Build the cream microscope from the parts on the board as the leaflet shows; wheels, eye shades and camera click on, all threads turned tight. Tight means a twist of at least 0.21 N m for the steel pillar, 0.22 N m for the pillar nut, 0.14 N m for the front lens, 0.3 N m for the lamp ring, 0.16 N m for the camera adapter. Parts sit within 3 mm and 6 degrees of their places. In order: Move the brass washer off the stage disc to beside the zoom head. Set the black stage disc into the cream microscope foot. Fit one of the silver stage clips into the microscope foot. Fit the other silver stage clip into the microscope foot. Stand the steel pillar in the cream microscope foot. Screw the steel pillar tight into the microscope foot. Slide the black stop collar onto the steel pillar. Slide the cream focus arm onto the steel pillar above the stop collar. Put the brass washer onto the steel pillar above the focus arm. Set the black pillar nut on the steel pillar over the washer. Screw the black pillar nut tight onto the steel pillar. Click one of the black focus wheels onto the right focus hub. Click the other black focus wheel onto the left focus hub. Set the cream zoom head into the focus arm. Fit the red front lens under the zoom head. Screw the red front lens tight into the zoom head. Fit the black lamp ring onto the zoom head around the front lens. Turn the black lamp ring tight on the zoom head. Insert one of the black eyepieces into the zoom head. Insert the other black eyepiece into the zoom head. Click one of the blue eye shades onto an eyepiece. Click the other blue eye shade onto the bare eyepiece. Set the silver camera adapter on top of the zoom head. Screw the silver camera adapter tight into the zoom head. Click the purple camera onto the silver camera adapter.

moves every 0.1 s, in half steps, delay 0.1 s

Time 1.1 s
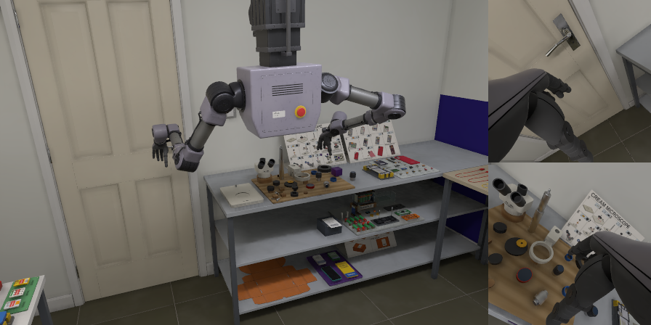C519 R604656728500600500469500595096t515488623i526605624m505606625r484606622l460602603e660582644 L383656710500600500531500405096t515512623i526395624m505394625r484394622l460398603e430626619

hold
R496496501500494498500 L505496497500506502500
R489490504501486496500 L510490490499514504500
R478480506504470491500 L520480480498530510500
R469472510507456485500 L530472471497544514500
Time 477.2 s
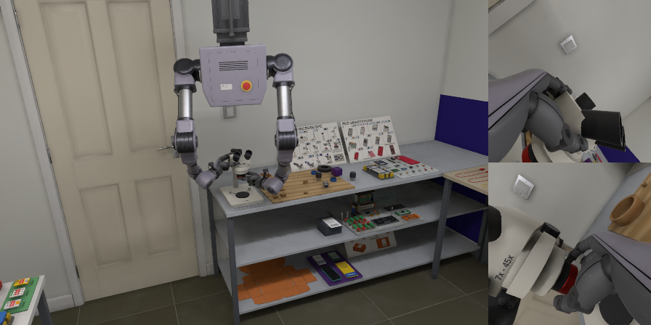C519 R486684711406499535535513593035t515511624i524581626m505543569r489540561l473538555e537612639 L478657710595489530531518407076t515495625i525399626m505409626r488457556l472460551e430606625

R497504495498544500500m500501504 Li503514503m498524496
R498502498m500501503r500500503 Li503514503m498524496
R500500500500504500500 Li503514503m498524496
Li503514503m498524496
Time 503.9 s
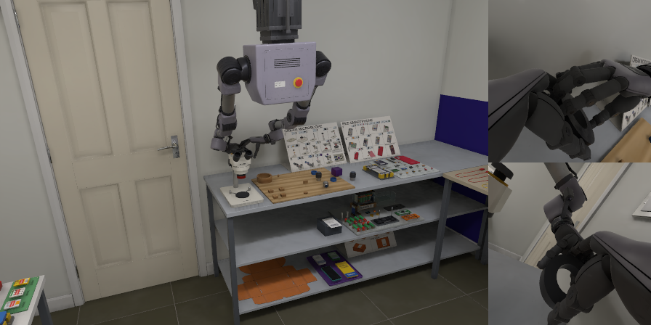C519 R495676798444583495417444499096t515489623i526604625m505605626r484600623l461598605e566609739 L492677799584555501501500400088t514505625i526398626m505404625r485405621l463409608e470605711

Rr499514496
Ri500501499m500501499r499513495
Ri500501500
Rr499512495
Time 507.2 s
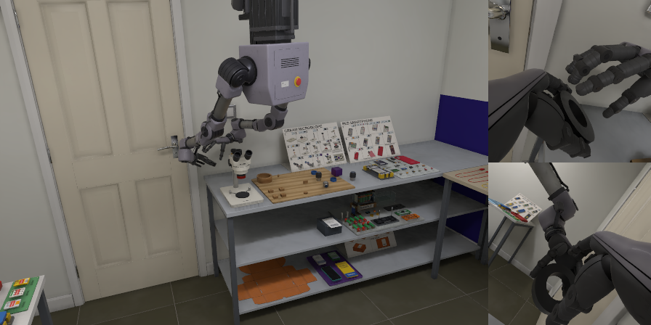C519 R443667768451582471426443463096t515488623i526606624m505606625r484606621l461600604e534613740 L435677765575555537545500410087t515503625i526399626m505403625r485405621l462408608e454606677

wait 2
Lt501486502i501503501m499510500
Rr500498501 Li501503501m499510500
Rr502478501l501496502 Li501504501m499510500
Rr505447486l507465503 Li501504501m499510500
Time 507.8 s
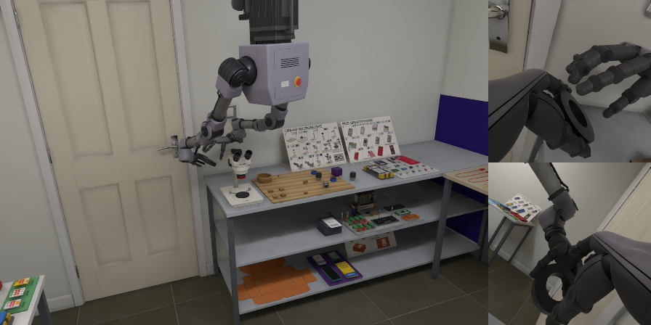C519 R443668768451582471426443464096t515488623i526606624m505606625r484601623l461599605e534613740 L435677765575555537544500410088t515503625i526398625m505403625r485405621l462408608e454605677

Rr505440460l512442484 Li501504501m499510500
Rr503458446l511446457 Li501503501m499510501
Rr500485459l505473453 Li501503501m499511500
Li501504501m499511500
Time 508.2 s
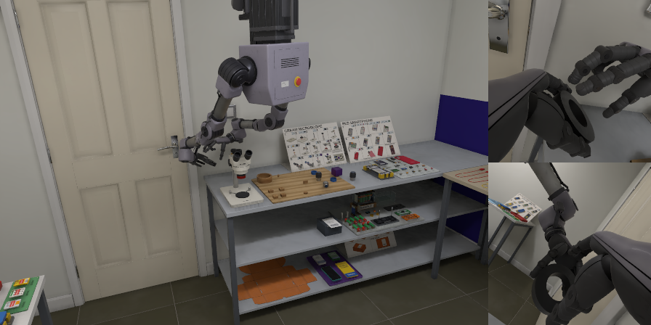C519 R443667768451582471426443464096t515488623i526606624m505606625r489540572l473536570e534613740 L435677765575555537544500410088t515503625i526397625m505402626r485405621l462408608e454605677

Rr500500494l500500492 Li501505501m499511500
Rr500500498l500500497 Li501504501m499511500
Li501503501m499511500
R500496500t500504501i500496501m500497500l500501498 L502502498i501502501m499511500
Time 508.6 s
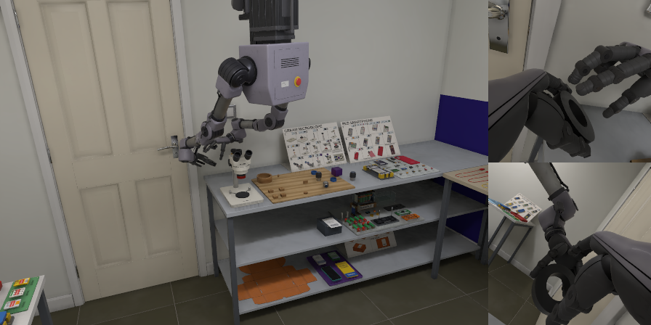C519 R443668768451582471426443463096t515488623i526606624m505606625r489540566l473537560e534613740 L435677765575555537544500410087t515503625i526398626m505403626r485405621l462408608e454605677

R505480497496502501500m500496500 L511510486501502496500i501503501m499511500
R512460492491504502500 L523520468502502490500i501504501m499511500
R521430486487506502500 L539534438502504482500i501505501m499511500
R528404481483508503500 L554542415503504474500i501504501m499511500
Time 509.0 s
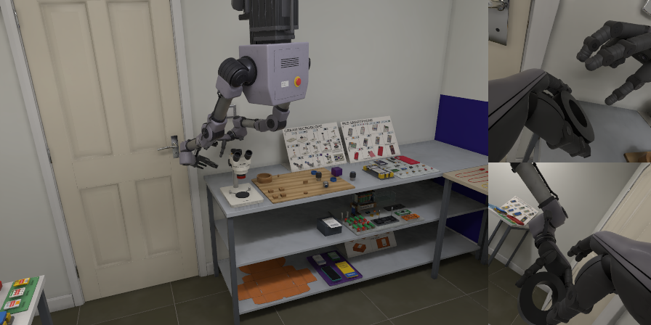C519 R445658767449580468426441469096t515492624i526602625m505603625r489540566l473538559e540616735 L440681758579549536543498410087t515503625i526398626m505403626r485405621l462408608e456609672

R538396473474512507500 L560544404508504471500i501503501m499511500
R552400464464514509500 L561540398510502471500i501502501m499511500
R566412454455518511500 L559530391512500472500i501503501m499511500
R574430448449522512500 L557524389512498472500i501504501m499511500
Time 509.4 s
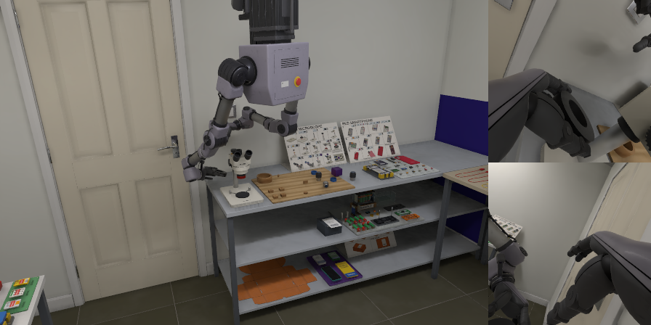C519 R456636759441568456427432493096t515492624i526602625m505603625r489540566l473538559e557621726 L454689736588529538540495409088t515503625i526397625m505403626r485405621l462408608e459616658

R581448443444524513500 L551516388514496472500i501505501m499511500
R584466439442524513500 L550510386516494473500i501504501m499511500
R584488437442524515500 L549504389517490477500i502503501m499511500
R586504438440526514500 L548498402516488481500i502502501m499511500
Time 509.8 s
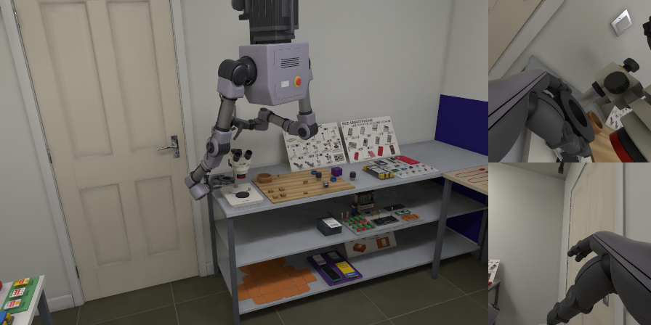C519 R473627746427541445436432535096t515492624i526602625m505603625r489540566l473538559e584620712 L465690712589507544545498411087t515503625i526398625m505403626r485405621l462408608e464620643

R586522436442526513500 L553498448511492488500i502503501m499511500
R582536437442526513500 L553498499i502504501m499511500
R582554439441528511500 L550498526i502504501m499511500
R582570437443526509500 L546500524500502498500i502504501m499511500
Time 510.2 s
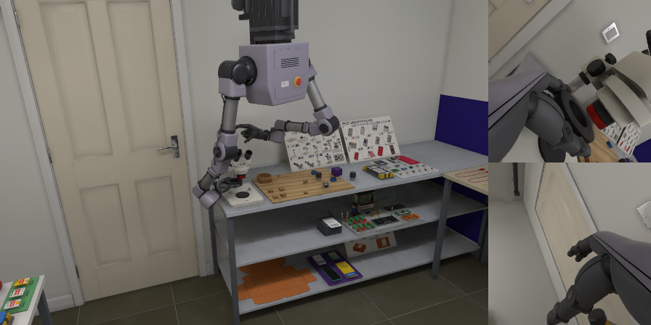C519 R491633732414511450452451573096t515492624i526602625m505603625r489540566l473538559e605610696 L477690708588500548548500412087t515503625i526398626m505403626r485405621l462408608e473622636

R573588443449522508500 L537500520i502503501m499511500
R559600451458518508500 L529500518i502503501m499511500
R537598460468514508500 L516500509t500487501i502503501m499511500
R517588467476510505500 Li502504501m499511500
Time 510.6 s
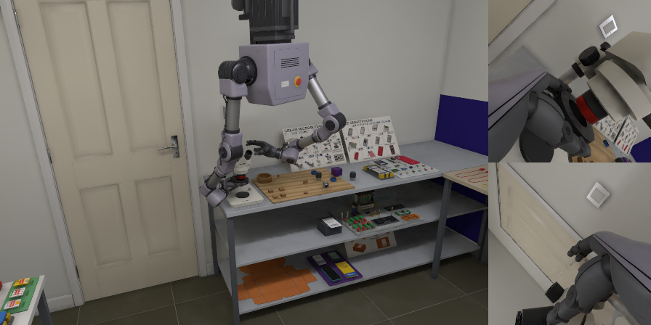C519 R504652722407492463466476591096t515492624i526602625m505603625r489540566l473538559e604608687 L483690711588500547547500412087t515503625i526397625m505403626r485405621l462408608e478622638

R491552476487504502500 Li502504501m499511500
R476518485 Li502504501m499511500
R481502494 Li502503501m499511500
Lt501487502i502503501m499511500
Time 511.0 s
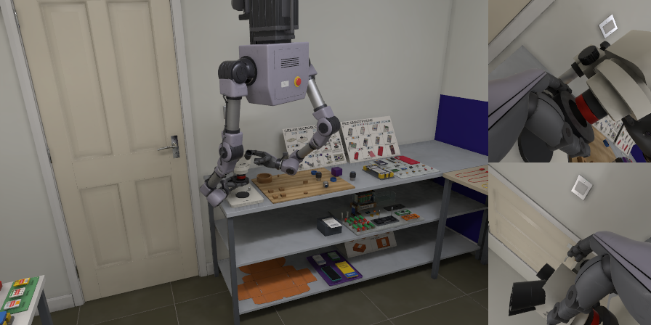C519 R501659718407489466468481593096t515492624i526602625m505603625r489540566l473538559e597611685 L483690711588500547547500412087t515502625i526398626m505403626r485405621l462408608e478622638

Li502503501m499511500
R502500500500500500500 Li502504501m499511500
Li502504501m499511500
Li502503501m499511500
Li502503501m499511500
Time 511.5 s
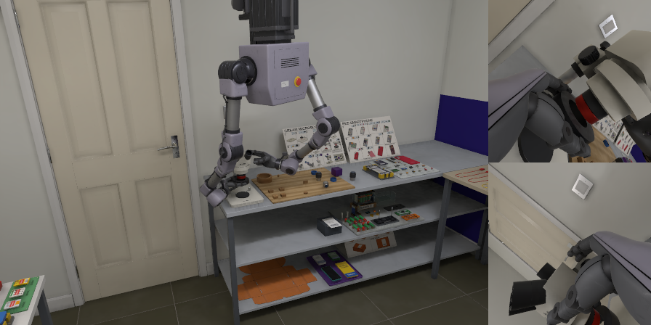C519 R501659718407489466468481593096t515492624i526602625m505603625r489540566l473538559e598611685 L483690711588500547547500412087t515503625i526398626m505403626r485405621l462408608e478622638

L502498500i502503501m499511500
L504498503i502504501m499511500
Li502504501m499511500
Li502504501m499510500
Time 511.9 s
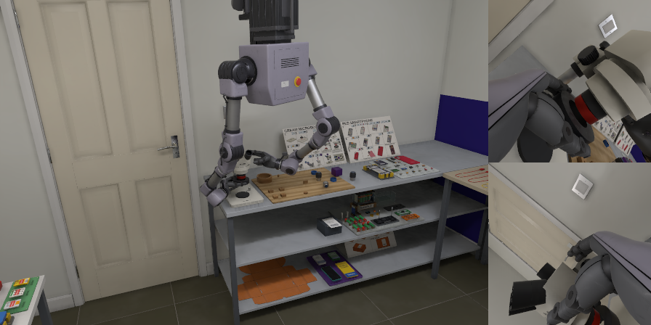C519 R501659718407489466468481593096t515492624i526602625m505603625r489540566l473538559e598611685 L483690711588500547547500412088t515503625i526397625m505403626r485405621l462408608e478622638

Li502503501m499509500
Li502503501m499509500
R495498497 Li502503501m499509500
R483498493 Li502503501m499509500
R473498491 Li502503501m499510500
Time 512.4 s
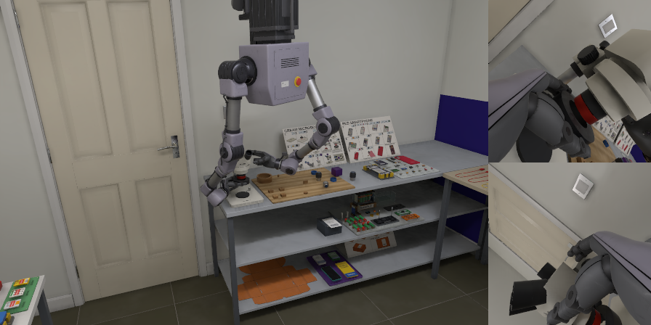C519 R500658718407489466468480593096t515492624i526602625m505603625r489540566l473538559e596611684 L484690712588500547547500412088t515503625i526398626m505403626r485405621l462408608e478622638

R467496489 Li502503501m499510500
R469496490500498500500 Li502503501m499510500
R471496490 Li502503501m499509500
R481496494 Li502503501m499509500
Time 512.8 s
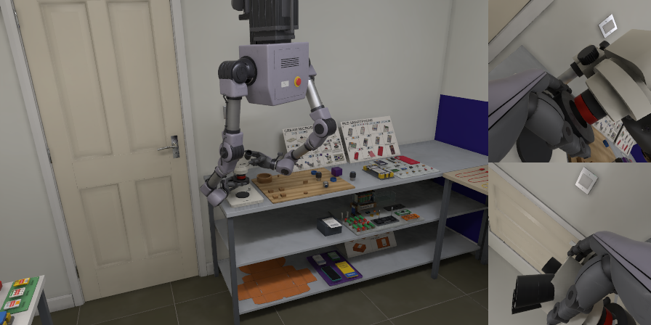C519 R493657715407489465468481593096t515492624i526602625m505603625r489540566l473538559e592611682 L483690712588500547547500412088t515503625i526398626m505403626r485405621l462408608e478622638

R493498496 Li502503501m499510500
Li502503501m499510500
Li502503501m499510500
R498500500 Li502503501m499510500
Rt500505500i500496500m500496500 Li502503501m499510500
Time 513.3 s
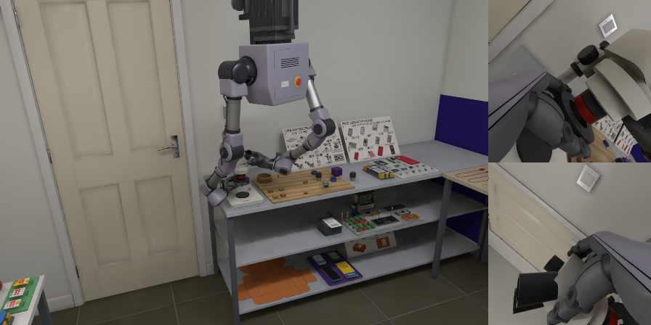C519 R492657715407489465468481593095t515492624i526602625m505602625r489540566l473538559e591611681 L484690712588500547547500412088t515503625i526398626m505403626r485405621l462408608e478622638

Rt500507500i499494500m500494500 Li502503501m499509500
Rm500494500 Li502503501m499509500
Rt500506500i500495500m500494500 Li502503501m499510500
Rt500507500i499495500m500494500 Li502503501m499510500
Rt500507500i500499500m500494500 Li502503501m499510500
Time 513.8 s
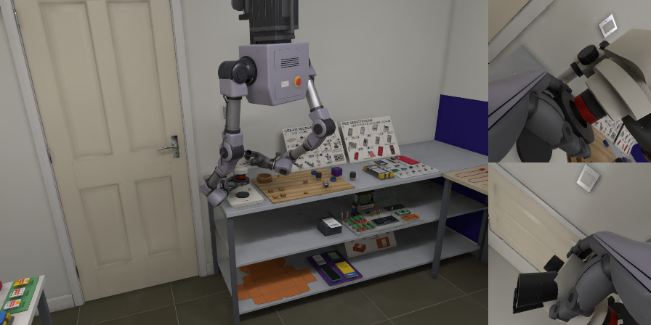C519 R492657715407489465468481593080t515500624i525595625m505595625r489540566l473538559e591611681 L484690712588500547547500412088t515503625i526398625m505403626r485405621l462408608e478622638

Rt500502500m500495500 Lt502486502i502503501m499510500
Rm500499500 Li502503501m499509500
Rt500519500i499489501m500492500r500500499l500500499 Li502503501m499509500
Rt502536497i499481501m500484499r500500497l500500497 Lt501486502i502503501m499510500
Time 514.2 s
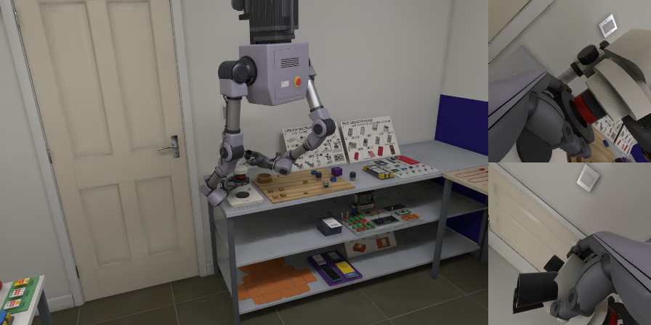C519 R492657715407489465468481593077t515501624i525596625m505592625r489540566l473538559e591611681 L484690712588500547547500412088t516503625i526398625m505403626r485405621l462408608e478622638

Rt503549490i498474499m500477496 Li502503501m499510500
Rr500500497 Lt500486502i502503501m499510500
Ri498474499r500500497l500500498 Li502503501m499510500
Rl500500498 Li502503501m499510500
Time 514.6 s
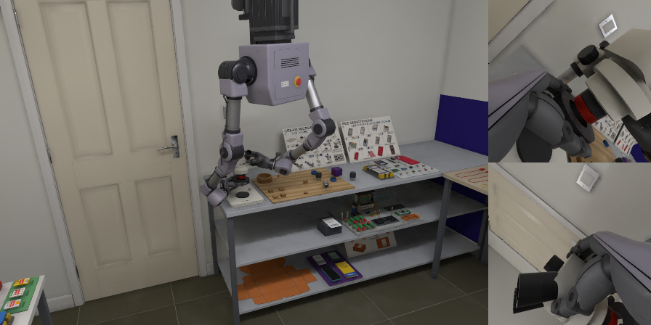C519 R492657715407489465467481593073t515504624i525594625m505590625r489540562l473538556e591611681 L484690711588500547547500412088t515503625i526397625m505403626r485405621l462408608e478622638

Rm500477496r500500497l500500498 L498500500i502503501m499510500
Rr500501497l500501498 Li502503501m499510500
Li502503501m499510500
Rr500501497l500501498 L500498500502502500500i502503501m499510500
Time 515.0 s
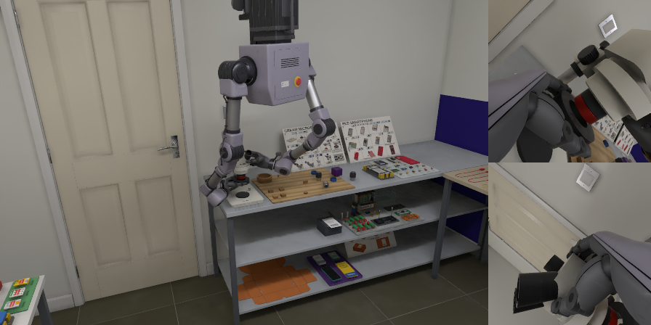C519 R492657715407489465467481593073t515504624i525594625m505590625r488541559l473538554e591611681 L483690711588500547547500412088t515503625i526397625m505403626r485405621l462408608e478622638

L500492500503506496500i502503501m499510500
L499486504503514496500i502503501m499510500
Rr500501499l500501498 L497484505502524498500i502503501m499510500
L497482505502530498500i502503501m499510500
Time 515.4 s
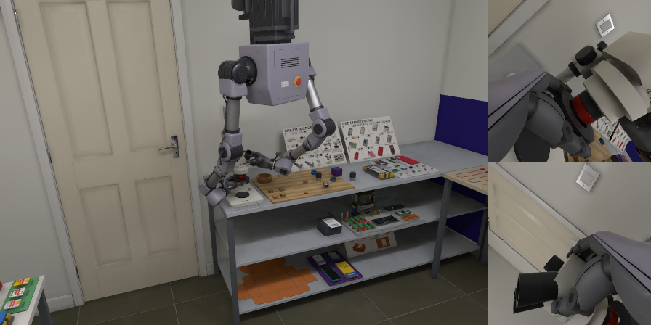C519 R492657715407489465467481593073t515504624i525594625m505590625r488541556l473539552e591611681 L484688711591498541541501409088t515503625i526397625m505403626r485405621l462408608e475622641

L496482507500534500500i502503501m499510500
L498482508500534500500i502503501m499510500
L498482508500532500500i502503501m499510500
L499484506500526500500i502503501m499510500
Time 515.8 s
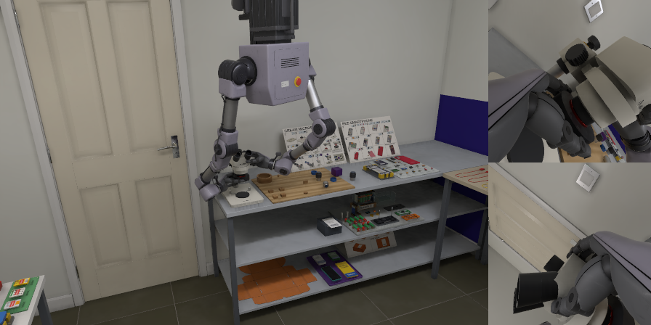C519 R492657715407489465467481593073t515504624i525594625m505590625r488542556l472540551e591611681 L484684712598497517517501401088t515503625i526397625m505403626r485405621l462408608e469620650

L497484504500518500500i502503501m499510500
L498488500500510500500i502503501m499510500
Li502503501m499510500
Li502503501m499510500
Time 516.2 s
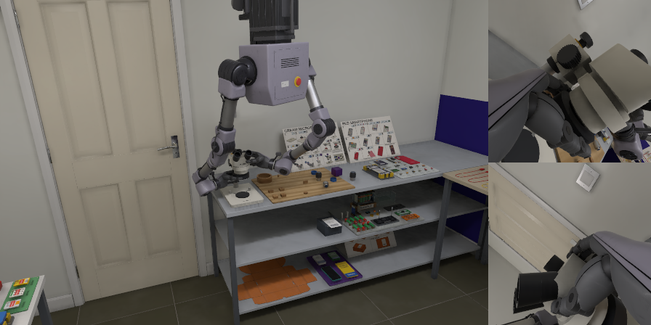C519 R492657715407489465467481593073t515504624i525594625m505590625r488542556l472540551e591611681 L483681712600497505505501400088t515503625i526397625m505403626r485405621l462408608e468619652

L500498502i502503501m499510500
Li502503501m499510500
Li502503501m499510500
Li502503501m499510500
L500496500i502503501m499510500
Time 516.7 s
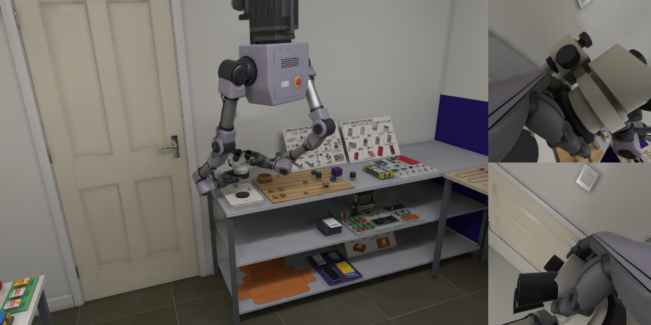C519 R492657715407489465467481593073t515504624i525594625m505590625r488542556l472540551e591611681 L483681712600497505505501400088t515503625i526397625m505403626r485405621l462408608e468619652

L500494500i502503501m499510500
L500492500i502503501m499510500
L500494500i502503501m499510500
R500500500500500500500 L500500500i502503501m499510500
